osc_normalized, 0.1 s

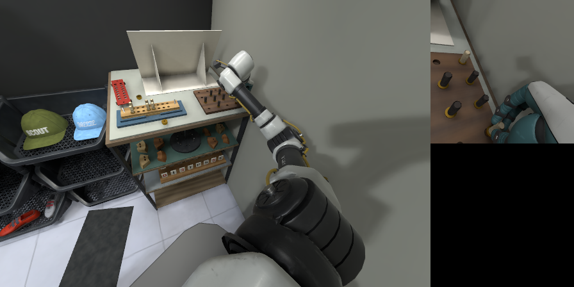R 454 -625 63, 2 -5 -100, 31 -95 5, 4, tips 15 38 124, 24 56 125, 6 56 125, -9 40 60, -21 39 55. Base. Head -46 45. Camera 108 -64 456, 40 -51 -76, -71 -70 9

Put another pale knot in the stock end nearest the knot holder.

[0.001, -0.002, 0.057, 0.000, 0.000, 0.000, 1.00, 0.000, 0.000, 0.000, 0.000, 0.000, 0.000, 0.000, 0.000, 0.000, 0.000, 0.000, 0.000, 0.000, 0.000, 0.000, 0.000, 0.000, 0.000, 0.000, 0.000]
